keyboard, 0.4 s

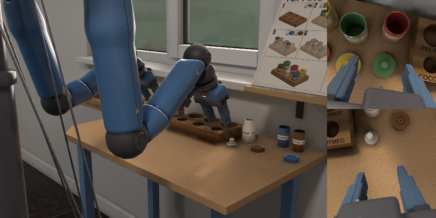R 164 327 1137, 33 88 33, 70 0 -71, 48. L -42 336 1494, 41 82 39, 69 0 -72, 69. Base. Camera 447, 0 25 97, 100 1 0

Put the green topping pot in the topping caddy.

L> a8 f16 w64 i4 l4 z3
